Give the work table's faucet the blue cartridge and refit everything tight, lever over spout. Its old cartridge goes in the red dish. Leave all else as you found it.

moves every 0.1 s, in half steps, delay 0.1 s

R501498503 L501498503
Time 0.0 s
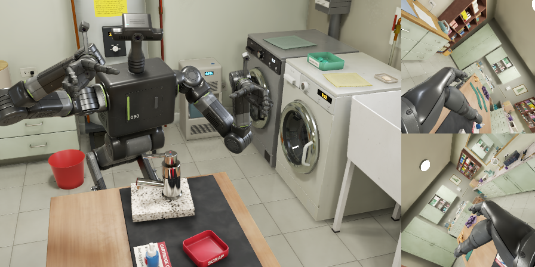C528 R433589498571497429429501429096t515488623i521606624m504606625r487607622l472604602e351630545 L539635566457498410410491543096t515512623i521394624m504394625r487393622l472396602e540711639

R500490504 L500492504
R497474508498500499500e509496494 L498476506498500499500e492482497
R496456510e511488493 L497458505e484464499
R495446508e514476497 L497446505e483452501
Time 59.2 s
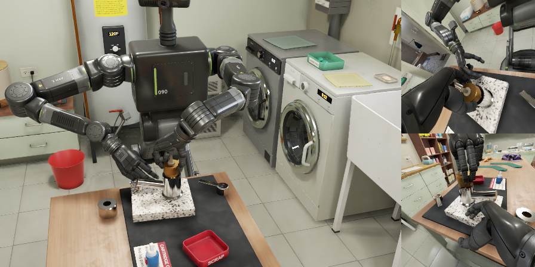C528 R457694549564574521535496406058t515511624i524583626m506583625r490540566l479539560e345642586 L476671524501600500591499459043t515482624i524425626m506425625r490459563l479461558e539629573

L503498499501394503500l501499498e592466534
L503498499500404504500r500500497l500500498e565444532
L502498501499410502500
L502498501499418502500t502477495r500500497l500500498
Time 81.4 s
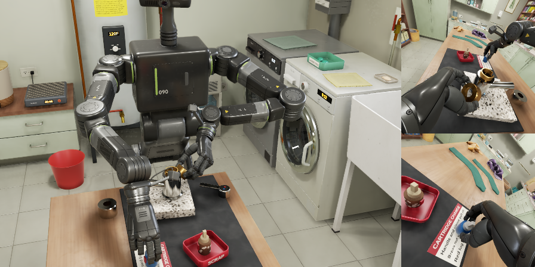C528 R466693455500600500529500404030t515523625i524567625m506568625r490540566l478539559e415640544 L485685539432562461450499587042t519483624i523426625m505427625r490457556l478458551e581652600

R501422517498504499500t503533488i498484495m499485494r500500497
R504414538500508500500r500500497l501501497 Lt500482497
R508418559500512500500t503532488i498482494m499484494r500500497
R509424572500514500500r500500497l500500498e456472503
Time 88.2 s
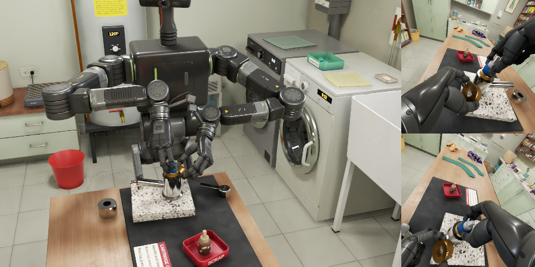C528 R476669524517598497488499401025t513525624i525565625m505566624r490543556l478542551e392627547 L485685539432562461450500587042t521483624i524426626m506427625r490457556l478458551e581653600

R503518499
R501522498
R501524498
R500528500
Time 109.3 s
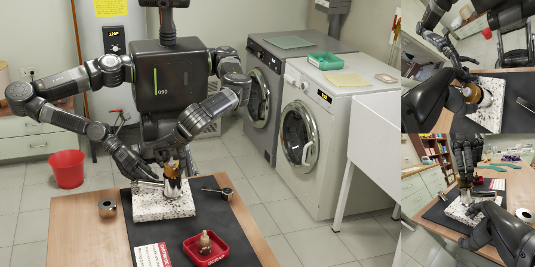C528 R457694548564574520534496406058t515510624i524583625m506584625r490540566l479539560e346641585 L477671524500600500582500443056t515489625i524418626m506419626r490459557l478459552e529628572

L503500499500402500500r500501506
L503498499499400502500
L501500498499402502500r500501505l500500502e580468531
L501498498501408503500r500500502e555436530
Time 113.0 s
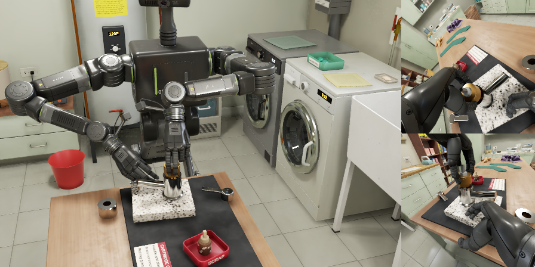C528 R457694548564574520534496406058t515510624i524583625m506583625r490540566l479539560e346641585 L477672524501600500499500600042t515482624i524425625m506425625r490459558l479459553e551620577

L501500498502596501500
L501500498500590500500
L503500499502588501500r499499499
L503500499502586501500
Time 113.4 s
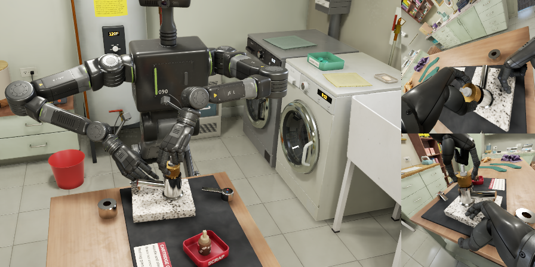C528 R457694548564574520534496406058t515510624i524583625m506583625r490540566l479539560e346641585 L477672524501600500564499577042t515482624i524425625m506425626r490459557l478458551e561625581

L503500499500588500500
L503500499500590500500
L503500499500596500500e441510474
L503500499500600500500
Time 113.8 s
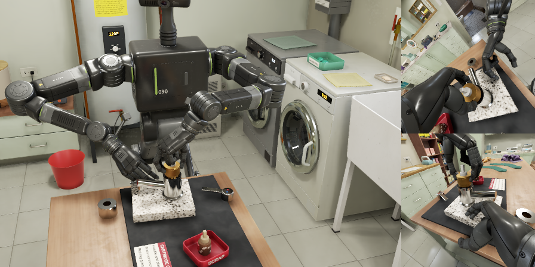C528 R457694548564574520534496406058t515510624i524583625m506584625r490540566l479539560e346641585 L477672524501600500597499524042t515482624i524425625m506425626r490458556l478458551e557633579

L503500499500600500500
L503500499502598501500e385472477
L503500499500590500500t501487498i499507499m500507498
L504500498498572499500t500499500i500501500m500501500
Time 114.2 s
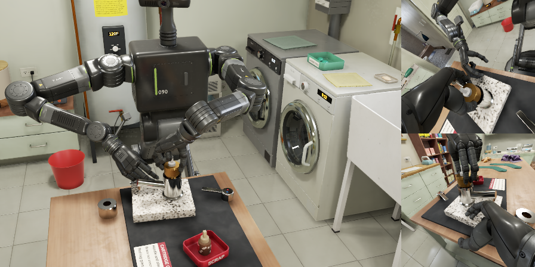C528 R457694548564574520534496406058t515510624i524583625m506583625r490540566l479539560e346641585 L477672524500600501589501454042t515483624i524426625m506425626r490458556l478458551e537631573

Rm494507503 L504500498500548500500t500501500i500499500m500499500
L504500498498524499500t499501500i500498500m500498500
L504500498498498499500t499501500i500498500m500497500
L506500499500472500500t499501500i500497500m500497500e560500495
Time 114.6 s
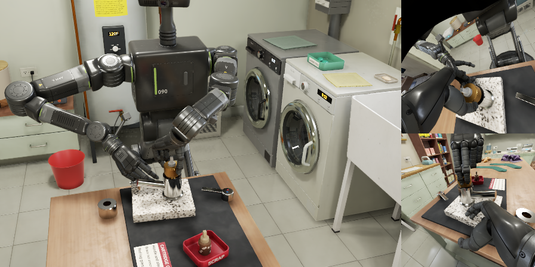C528 R457694548564574520534496406059t515510624i524583625m506584625r490540566l479539560e346641585 L476671524500600500566500425047t516485625i524424626m506424626r490458556l478458551e518628572

L506500499501446498500t499506500i500493500m500493500r500501502l500501501
Rm494506503 L506500499500424500500i500493500m500493500r500502506l501502505
L503500499499410502500l500501503
L503500499501402503500l501502503e613496526
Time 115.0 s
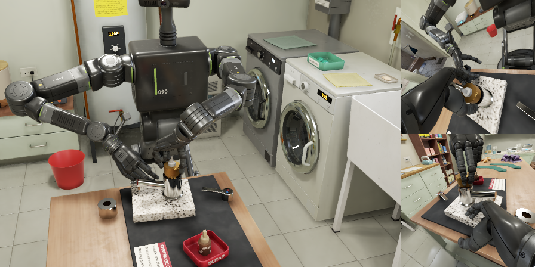C528 R457694548564574520534496406058t515510624i524583625m506583625r490540566l479539560e346641585 L477672524501600500591499458060t515491625i524417626m506416626r490460560l478460554e543629574

L501500498501400503500i499499500r500500502l501502503
Rm494507502 L501498498501402503500r500500502
L501498498499408502500r500500502l500500502e553438529
L501498498499416502500r500500502
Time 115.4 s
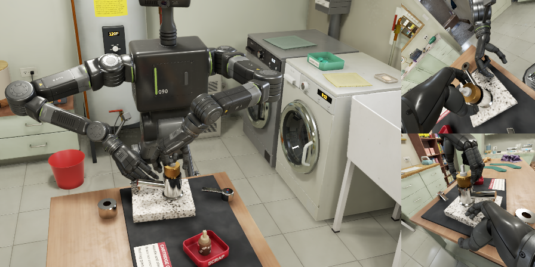C528 R457694548564574520534496406058t515510624i524583625m506583625r490540566l479539560e346641585 L477672524501600500596499528062t515492625i523415626m506415626r490460564l479462558e559622580

L501500498501422503500r500500502l500500501e507418516
L501502498502422501500l500500501
L501500498502424501500e479436508
L501498498500426500500e482486495
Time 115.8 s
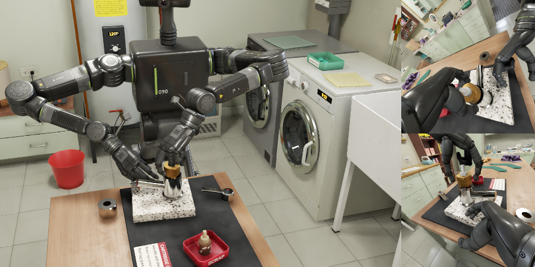C528 R457694548564574520534496406059t515510624i524583625m506584625r490540566l479539560e346641585 L477672524501600500570499571062t515492625i523415626m506415626r490460566l478462559e559609583

L504500498500418500500e477520483
L502502497502406501500
L500500496501398503500
L500498496500396500500
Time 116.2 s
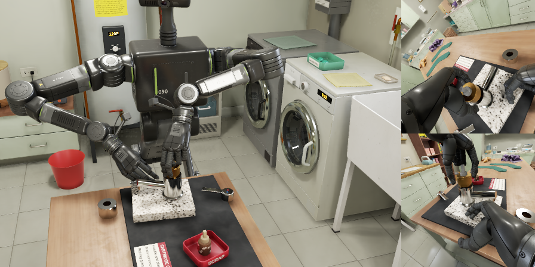C528 R457694548564574520534496406059t515510624i524583625m506584625r490540566l479539560e346641585 L477672524500600501518499598062t515492625i523415626m506415626r490460566l478461559e553608580

Rm494506503 L502500497501396498500
Re505504492 L501500498501396498500e415540473
L501500498500396500500e419578471
L506504499503398499500
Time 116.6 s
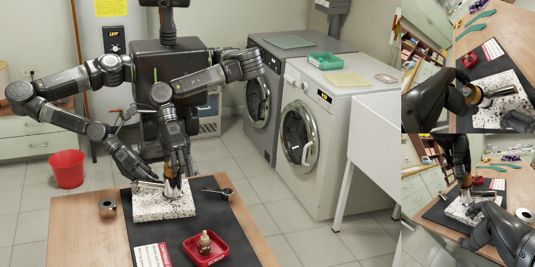C528 R457694548564574520534496406059t515510624i524583625m506584625r490540566l479539560e346641585 L477671524500600499446500584062t515492625i523415626m506415626r490460566l478461559e536610575

Rm494505502 L504504500503408499500t500497500i500505500m500505500
L502502501503430499500
L502502501502454501500t500496500i500505500m500505500
L504504498502480501500t500497500i500505500m500506500
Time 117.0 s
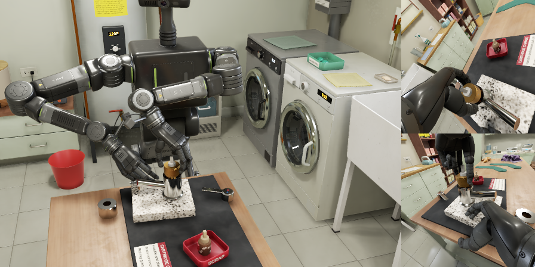C528 R457694548564574520534496406059t515510624i524583625m506584625r490540566l479539560e346641585 L477671524500600500405500531055t515489625i523420626m506419626r490460566l478461559e519620573

Lt500496500i500505500m500506500
Lt500496500i500505500m500506500
L501500498500510500500t500496500i500505500m500501500
L501500498500530500500t500495500i501500500
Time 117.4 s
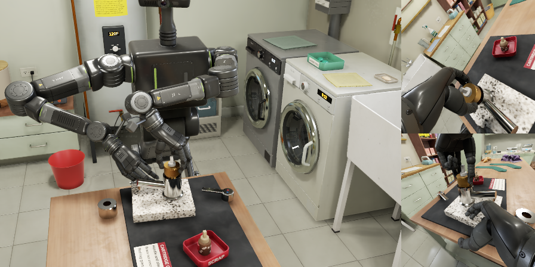C528 R457694548564574520534496406058t515510624i524583625m506583625r490540566l479539560e346641585 L477672524500600500403500526046t515485625i523424626m506425626r490460566l478461559e519621573

L501500498500556500500t500495499i500503499m500504498
L501500498500578500500t501487497i499508498m500509497r500499498l501499498e568480505
L502500497500592500500t501479495i499513497m500513496r500500497
L501500498500598500500t501478496m500513497r500500497l501499497e589484513
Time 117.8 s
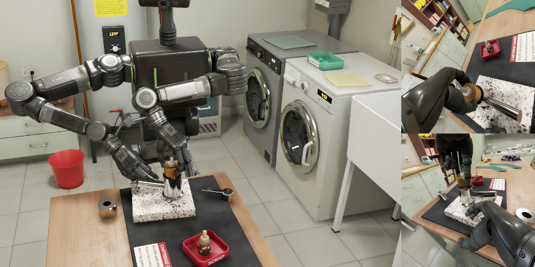C528 R457694548564574520534496406058t515510624i524583625m506584625r490540566l479539560e346641585 L477672524500600500425500566043t516483624i524425625m506425625r490460565l479461558e532617573

L501500498501598503500t501478496i499513498m500513497r500500497
L501500498502598501500r500500497l500500498e589502520
L501500498500596500500t501478495r500500497l500500498
L500500500500598500500r500500497l500500498e572510524
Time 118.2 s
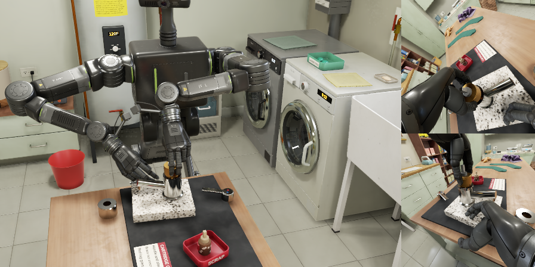C528 R457694548564574520534496406058t515510624i524583625m506583625r490540566l479539560e346641585 L477672524500600500478500598042t516483624i524426625m506426625r490460561l479460556e546617576

L502500501501588503500
L503500499501568503500m500513496r500499497l500499498
L501500498501542503500
L501498498500520500500
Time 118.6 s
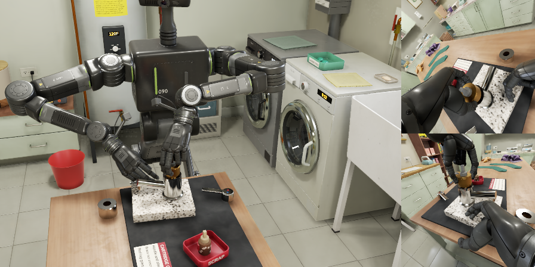C528 R457694548564574520534496406058t515510624i524583625m506583625r490540566l479539560e346640585 L477672524500600500539500592042t516482624i524426625m506426626r490460558l478460553e559620580

Lr500499499l500499499
Rm495506503
hold
L503500499502518501500t501469492i498517496m499517494r500498499
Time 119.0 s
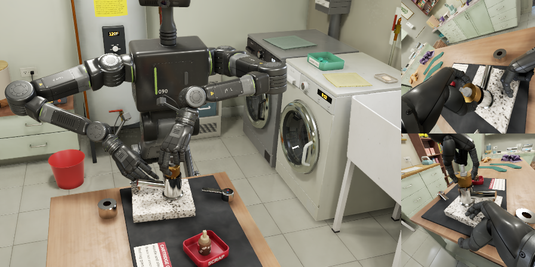C528 R457694548564574520534496406058t515510624i524583625m506583625r490540566l479539560e346640585 L477672523500600500547500588042t516483624i524426625m506426626r490458557l478458551e560621581

L502500501502550501500t502467491i498518496m499518494
Rm494507503 L503500499500574500500t502467490
L503500499500582500500
L503498499500580500500
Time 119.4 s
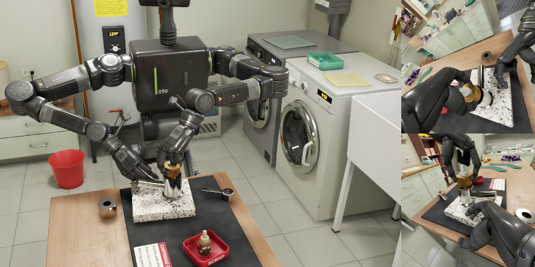C528 R457694548564574520534496406058t515510624i524583625m506583625r490540566l479539560e346640585 L477672524500600500577500564041t515482624i525426626m505426625r490457556l478458551e561624581

L503498499500554500500
hold
Rm494507502 L503498499500504500500
hold
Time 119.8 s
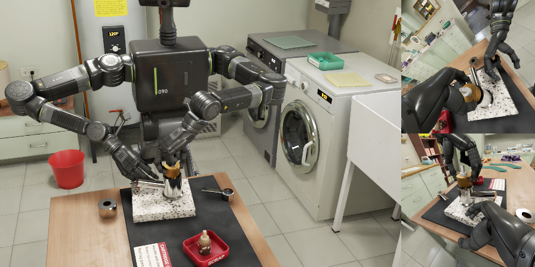C528 R457694548564574520534496406058t515510624i524583625m506583626r490540566l479539560e346640585 L477672524500600500593500537041t515482624i525426626m505426626r490457556l478458551e559630580

hold
L503500499500528500500
L503500499500558500500
L503498499500572500500i497519495e450512478
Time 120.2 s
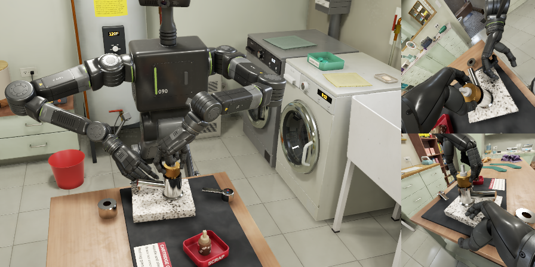C528 R457694548564574520534496406058t515510624i524583625m506584625r490540566l479539560e346640585 L477672524500600500597500525041t515482624i525426626m505426626r490457556l478458551e558631579

L503498499500568500500
L503498499500544500500
hold
hold
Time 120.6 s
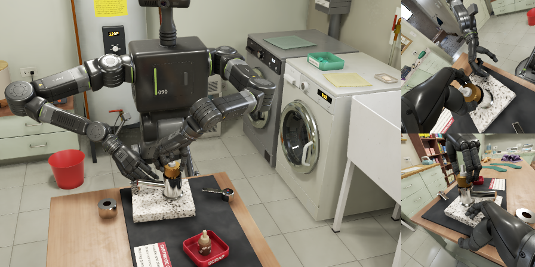C528 R457694548564574520534496406058t515510624i524583625m506583625r490540566l479539560e346641585 L477672524500600500599500486041t516482624i524426626m505427626r490457556l478458551e549634576

hold
L503498499500530500500
L503500499500558500500
L503500499500572500500e411472480
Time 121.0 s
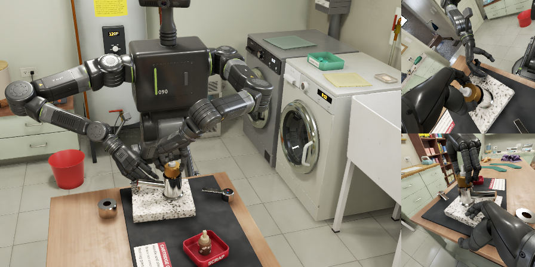C528 R457694548564574520534496406058t515510624i524583625m506583625r490540566l479539560e346641585 L477672524499600500594501467041t517482624i523426626m505427626r490457556l478458551e542634574

L503500499499568497500t499467490e407456486
L504498500498544499500
hold
Lt494467490m502516494
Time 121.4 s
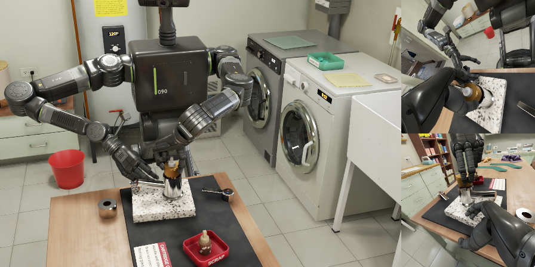C528 R457694548564574520535496406059t515510624i524583625m506584625r490540566l479539560e346641585 L476672524499600500579500439041t520483624i523426626m504428626r490457556l478458551e530628572

hold
L506500499501506498500t493467490i499519495
L506504499501518498500
L506508502500528500500t491467490
